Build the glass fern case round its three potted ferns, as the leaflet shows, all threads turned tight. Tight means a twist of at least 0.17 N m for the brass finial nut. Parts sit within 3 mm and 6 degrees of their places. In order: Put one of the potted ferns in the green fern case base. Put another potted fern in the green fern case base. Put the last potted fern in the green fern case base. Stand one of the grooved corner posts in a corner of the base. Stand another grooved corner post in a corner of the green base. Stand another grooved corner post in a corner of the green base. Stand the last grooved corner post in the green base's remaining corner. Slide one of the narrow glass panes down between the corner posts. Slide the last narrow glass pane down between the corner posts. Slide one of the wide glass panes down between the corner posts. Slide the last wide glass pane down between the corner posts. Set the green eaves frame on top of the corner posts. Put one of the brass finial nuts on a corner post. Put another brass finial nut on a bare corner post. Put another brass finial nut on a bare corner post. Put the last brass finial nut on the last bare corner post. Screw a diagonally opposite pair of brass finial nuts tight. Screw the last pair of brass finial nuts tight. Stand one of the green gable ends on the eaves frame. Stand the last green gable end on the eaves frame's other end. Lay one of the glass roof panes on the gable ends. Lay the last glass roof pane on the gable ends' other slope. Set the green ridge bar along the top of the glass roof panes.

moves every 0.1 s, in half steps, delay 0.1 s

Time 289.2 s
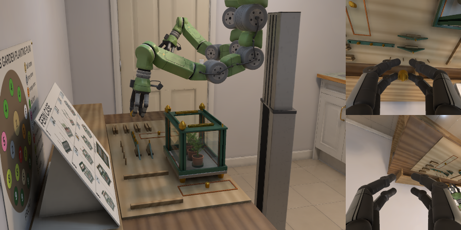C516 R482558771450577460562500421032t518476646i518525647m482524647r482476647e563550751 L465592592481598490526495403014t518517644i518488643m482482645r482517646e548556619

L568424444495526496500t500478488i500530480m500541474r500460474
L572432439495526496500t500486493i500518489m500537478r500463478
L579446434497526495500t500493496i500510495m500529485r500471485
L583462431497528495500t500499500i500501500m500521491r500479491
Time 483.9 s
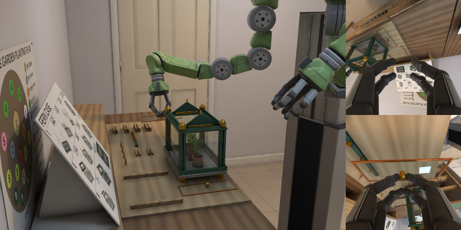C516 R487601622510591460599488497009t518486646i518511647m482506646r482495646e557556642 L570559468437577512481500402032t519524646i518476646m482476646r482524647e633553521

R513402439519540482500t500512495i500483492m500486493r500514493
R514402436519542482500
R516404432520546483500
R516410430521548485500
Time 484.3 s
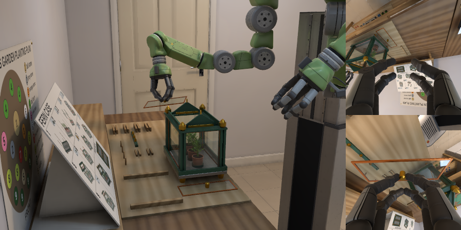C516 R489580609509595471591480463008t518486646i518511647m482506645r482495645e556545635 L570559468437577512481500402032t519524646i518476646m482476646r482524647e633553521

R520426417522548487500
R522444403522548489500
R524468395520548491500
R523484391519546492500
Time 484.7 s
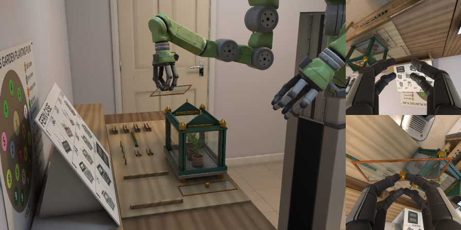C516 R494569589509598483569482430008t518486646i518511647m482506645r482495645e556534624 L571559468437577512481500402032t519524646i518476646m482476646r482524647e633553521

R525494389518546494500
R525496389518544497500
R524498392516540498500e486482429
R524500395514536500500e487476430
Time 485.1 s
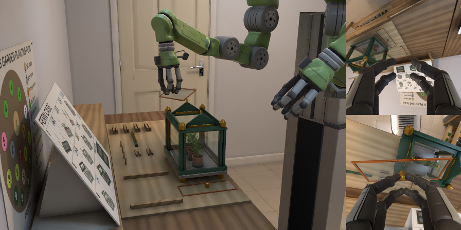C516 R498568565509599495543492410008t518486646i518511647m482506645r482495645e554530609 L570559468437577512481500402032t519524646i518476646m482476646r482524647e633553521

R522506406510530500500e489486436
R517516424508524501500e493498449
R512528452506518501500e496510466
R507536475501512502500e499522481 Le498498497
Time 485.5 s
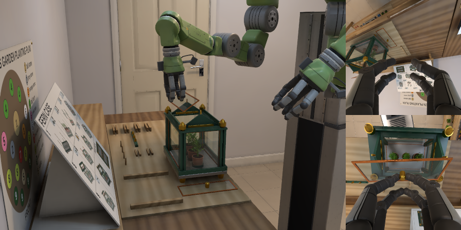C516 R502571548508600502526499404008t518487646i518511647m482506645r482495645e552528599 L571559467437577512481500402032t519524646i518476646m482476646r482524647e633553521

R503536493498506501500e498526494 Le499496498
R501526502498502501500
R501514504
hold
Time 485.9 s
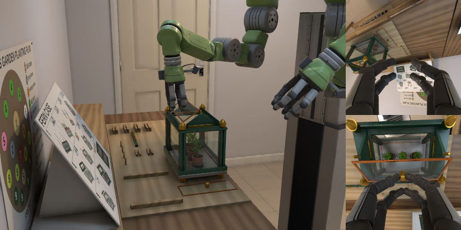C516 R502578546508600502522500402008t518486646i518511647m482506645r482495645e552532597 L570559468437577512481500402032t519524646i518476646m482476646r482524647e633553521

hold
hold
R501498504
hold
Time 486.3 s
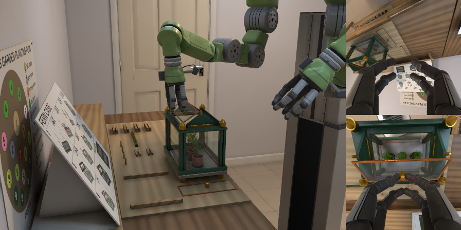C516 R502578546508600502522500402008t518486646i518511647m482506645r482495645e552533597 L571559467437577512481500402032t519524646i518476646m482476646r482524647e633553521

hold
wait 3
R501498504
hold
hold
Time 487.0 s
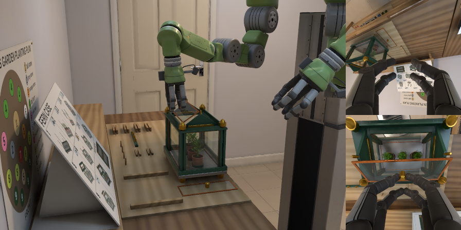C516 R502578546508600502522500402008t518486646i518511647m482506645r482495645e552533597 L570559468437577512481500402032t519524646i518476646m482476646r482524647e633553521

hold
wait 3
R498502504501502494500
R496506505502502489500
R499508506
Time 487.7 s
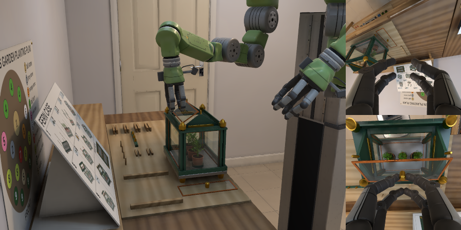C516 R502579546512599502521500402008t518486646i518511647m482506645r482495645e550531596 L571559468437577512481500402032t519524646i518476646m482476646r482524647e633553521

R502508503500500497500
R505506504
R505504504
R502504503
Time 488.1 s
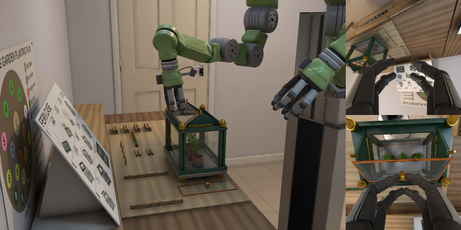C516 R502581546513599503521500402008t518486646i518511647m482506645r482495645e550532596 L570559468437577512481500402032t519524646i518476646m482476646r482524647e633553521

R501504504
R500504503
hold
R498500504
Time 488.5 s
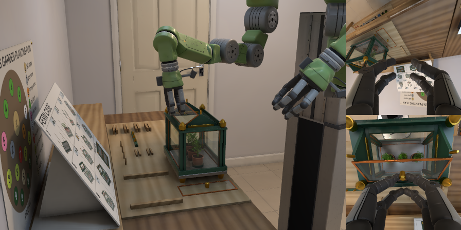C516 R502582546513599503521500402008t518486646i518511647m482506645r482495645e550533596 L571559468437577512481500402032t519524646i518476646m482476646r482524647e633553521

R498500504
hold
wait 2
R500498503
hold
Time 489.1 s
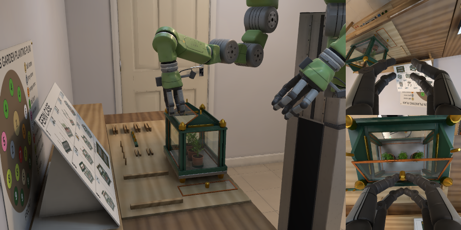C516 R501583546513599503521500402008t518486646i518511647m482506645r482495645e550533596 L571559468437577512481500402032t519524646i518476646m482476646r482524647e633553521

R500500503
hold
hold
hold
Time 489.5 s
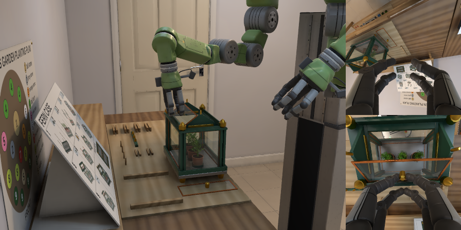C516 R501583546513599503521500402008t518487646i518511646m482506645r482495645e550533596 L571559468437577512481500402032t519524646i518476646m482476646r482524647e633553521

Rt500509497i500487495m500489495r500511495 L490514514499504498500r500499500
Rt500503499i500496499m500496499r500504499 L477532526498510497500t500497500i500505499m500505499r500494499
Rt500499500i500501500m500501500r500499500 L462548539494520495500t500499500i500501500m500501500r500499500
Rt500499500i500501500m500501500r500499500 L453558548491526491500t500497499i500505499m500505499r500495498
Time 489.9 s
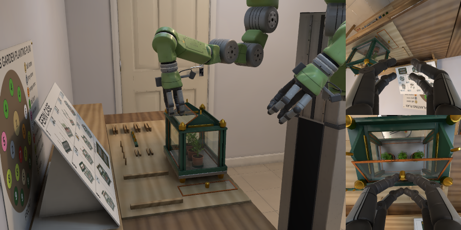C516 R501583546513599503521500402011t518485647i518512647m482507646r482494646e550533596 L566566472440578516473498404028t519522646i518478646m482479646r482521646e631556523

Rt500498499i500501499m500502499r500498499 L448566551491534491500t500501500i500499500m500498500r500502500
Rt500498499i500502499m500502499r500498499 L447570553491540491500i500499501
Rt500495500i500506500m500507500r500493500 L447570553493542490500m500497501
R502496503i500507500m500510501r500488501 L448568551493544490500
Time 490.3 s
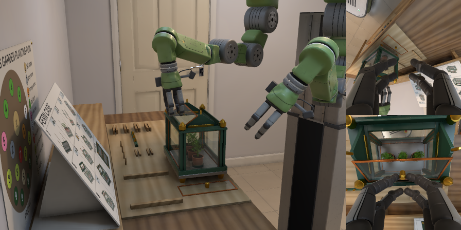C516 R501583546513599503521500402015t518483646i518514646m482509645r482492645e550533596 L556579482450583525450496413029t519522646i518478646m482478646r482522646e627560524

R503476508t500498500i500505500m500509501 L448568551494548492500
R500456517500498500500 L448570554495548493500
R493456552492490503500 L448568554497546495500
R486466588485482506500 L447568553498546497500
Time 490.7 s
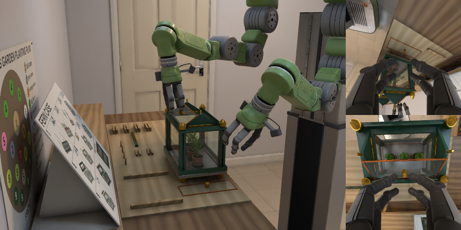C516 R500576551511599501524498403023t518480646i518520646m482519646r482481646e551530600 L543597494469587539420498440029t519523646i518477647m482477647r482522646e615564523

R483472608476472512500m500501500r500499500 L448568554499544498500
R481472614472464515500 L449566553499538498500
R481474614471458521500 L455560547500532500500
R481474612470456526500 L460554541501524502500
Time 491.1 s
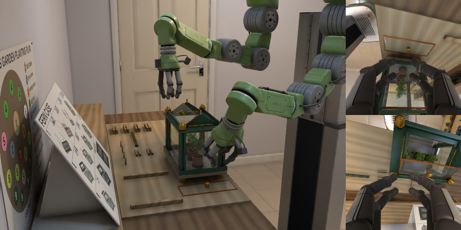C516 R495570573501598482548483414023t518480646i518520646m482520646r482480646e559536619 L532612506484587546405500467029t519523646i518477647m482477647r482522646e604565522

R483476608469454529500 L467546533501516502500
R485476606470454534500 L476538525500510500500
R485476606472458537500 L488530514498506501500
R483478608475460537500 L496522505
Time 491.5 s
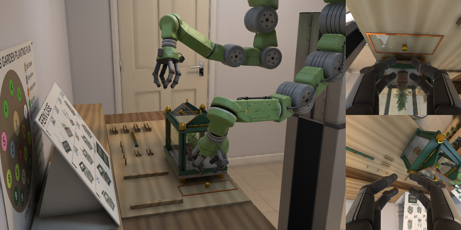C516 R491564596487590458578483440023t518480646i518520646m482520646r482480646e567543634 L526621511489587549403501477029t519523646i518477647m482477647r482522646e598564523

R486480601480466534500 L498510501
R488480590485474530500
R487482575489480523500
R491486560493486517500
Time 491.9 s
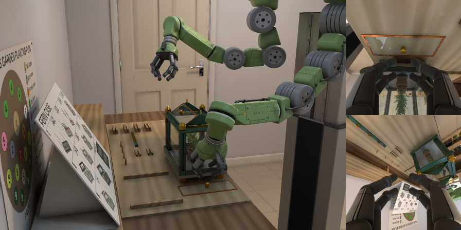C516 R488560613479580444590494458023t518480646i518520646m482520646r482480646e569545641 L526623511489587548403500477029t519523646i518477647m482477647r482522646e598565523

R494490543495492511500
R496494530497496507500
R500494514e481522508 Le499496498
hold
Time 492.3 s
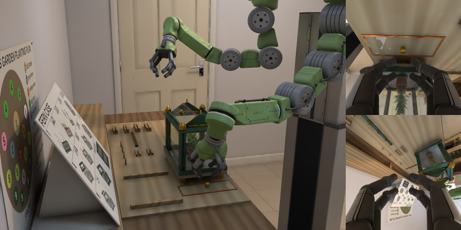C516 R486559622477577440593500463023t518480646i518520646m482520646r482480646e567547645 L526623511489587548403500477029t519523646i518477647m482477647r482522646e598565523

R503498500
hold
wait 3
R503500498
hold
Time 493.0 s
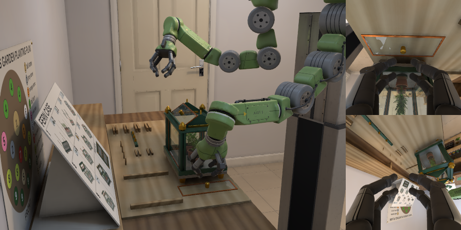C516 R486558622477577440593500463023t518480646i518520646m482520646r482480646e566550646 L526623511489587548403500477029t519523646i518477647m482477647r482522646e598565523

R503498498
hold
hold
L504520499503498500500
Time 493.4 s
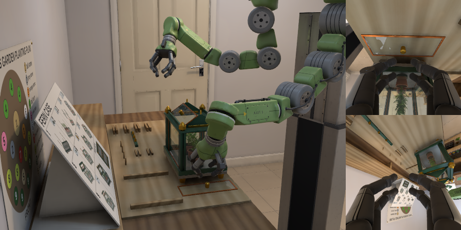C516 R486558622477577440593500463023t518480646i518520646m482520646r482480646e566550645 L526623511488587548403500477029t519523646i518477647m482477647r482522646e598565523

L506540498
L506540498
L503528500
L503516500
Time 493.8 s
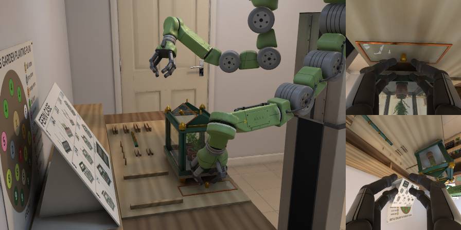C516 R486558622477577440593500463023t518480646i518520646m482520646r482480646e566550645 L526630511488586549403500476029t519523646i518477647m482477647r482522646e598566522

hold
hold
Li500499500
L503500500t500498500i500503500m500503500r500498500
Lt500496500i500505500m500505500r500496500
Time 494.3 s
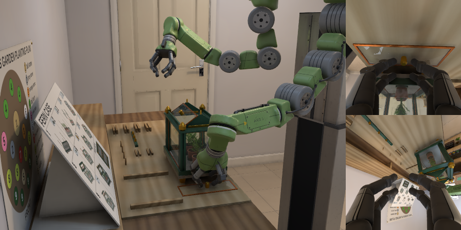C516 R486558622477577440593500463023t518480646i518520646m482520646r482480646e566550645 L526631511488586549403500476029t519523646i518478647m482477647r482522646e598566522

Lm500505500
Lt500496500i500505500m500505500r500496500
Lt500496500i500505500m500505500r500496500
Lt500496500i500505500m500505500r500496500
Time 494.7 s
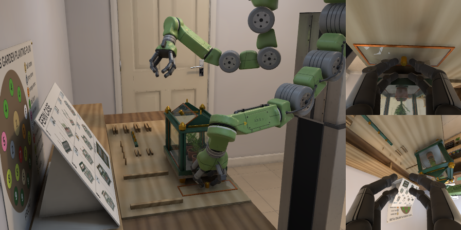C516 R486558622477577440593500463023t518480646i518520646m482520646r482480646e566550645 L526631511488586549403500476019t519518646i518483647m482483647r482518646e598566522

Lt500496500i500505500m500505500r500496500
Lt500496500i500505500m500506500r500496500
Lt500501500i500501500m500506500r500496500
Lm500506500r500496500
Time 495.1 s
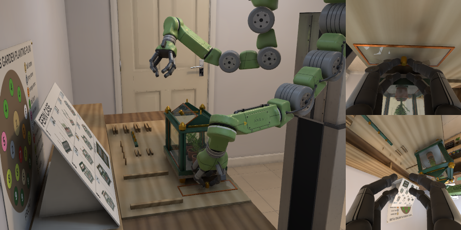C516 R486558622477577440593500463023t518480646i518520646m482520646r482480646e566550645 L526631511488586549403500476012t519514647i518487647m482489647r482513646e598566522

Lm500506500r500496500
Lr500496500
Lr500496500
Lr500495500
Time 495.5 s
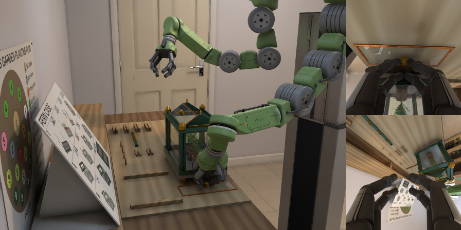C516 R486558622477577440593500463023t518480646i518520646m482520646r482480646e566550645 L526631511488586549403500476013t519516646i518487647m482494647r482509647e598566522

Lt500498500i500503499m500505498r500497499
Lt500494498i500509497m500511495r500492496
Lt500490496i500515493m500517491r500486492
Lt500490496i500517493m500518491r500484492
Lt500492497i500514495m500515493r500487494
Lt500496498i500509497m500510495r500492496
Lt500497499i500507498m500508496r500493497
Lt500496499
Li500506498
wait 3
L503496500
L503476500
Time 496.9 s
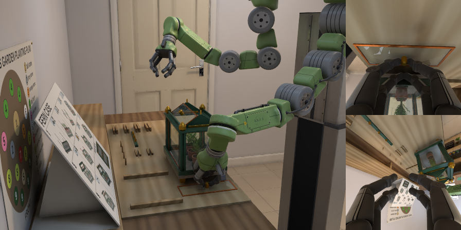C516 R486558622477577440593500463023t518480646i518520646m482520646r482480646e566550645 L526631511488586549403500476010t519515646i518488646m482496647r482508646e598566522

L501450502
L503422500t500495498i500508497m500509496
L503402500t500494498i500510496m500511495r500490496
L503394500t500492497i500511495m500513494r500488495e492472496
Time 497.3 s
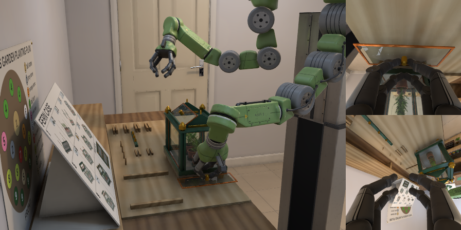C516 R486558622477577440593500463023t518480646i518520646m482520646r482480646e566550645 L526619511487587549403500476010t519515646i518488646m482496647r482508646e599564523

L503390500t500491496i500512494m500514493r500487494e486468490
L502390499t500490496i500514494m500516492r500485493
L499390498t500489495i500515493m500517491r500484492
L500392500
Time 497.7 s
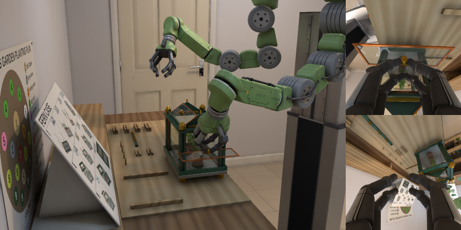C516 R486558622477577440593500463023t518480646i518520646m482520646r482480646e566549645 L526596511487587548403499476009t519514646i518489646m482497646r482508646e598555522

L504392502502498499500
L506396508500484503500t500490496
L508406519495466506500
L509428533495452511500
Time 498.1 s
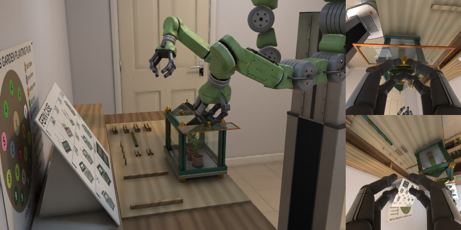C516 R486559622477577440593500463023t518480646i518520646m482520646r482480646e566549645 L526574512482587546406497467009t519514646i518489646m482497646r482508646e601544524

L508454546498446514500
L508474553499442516500
L507488554501442519500
L507496554505444521500
